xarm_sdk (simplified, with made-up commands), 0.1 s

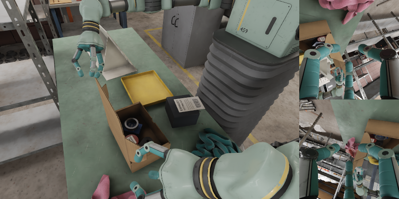R 744 -169 1075, 35 60 -72, -86 51 1, 46, tips 0 -31 146, 26 16 146, -27 16 147. L 741 249 1076, 41 -59 -69, 84 54 4, 45, tips 0 31 146, 26 -15 146, -27 -16 146. Base. Camera 814 386 1460, -36 -61 -71, -87 49 3
right.set_servo_cartesian([744.0, -169.2, 1074.6, 179.3, 44.0, -121.0])
right.set_gripper_position(276)
right.move_thumb(0.0, -31.1, 146.3)
right.move_index(26.4, 15.6, 146.4)
right.move_middle(-27.1, 15.7, 146.7)
left.set_servo_cartesian([741.0, 249.4, 1075.8, 176.7, 46.1, 120.3])
left.set_gripper_position(272)
left.move_thumb(0.0, 31.0, 146.4)
left.move_index(26.1, -14.9, 146.3)
left.move_middle(-27.0, -15.6, 146.3)
base.move(0.0, 0.0, 0.0)

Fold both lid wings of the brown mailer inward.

right.set_servo_cartesian([743.9, -168.8, 1074.6, 179.2, 44.0, -120.8])
right.set_gripper_position(277)
right.move_thumb(0.0, -30.8, 146.0)
right.move_index(26.6, 15.9, 146.5)
right.move_middle(-27.2, 15.8, 146.2)
left.set_servo_cartesian([740.5, 249.2, 1075.5, 176.6, 46.1, 120.2])
left.set_gripper_position(277)
left.move_thumb(0.0, 30.7, 146.3)
left.move_index(26.4, -15.0, 146.4)
left.move_middle(-27.3, -15.7, 146.3)
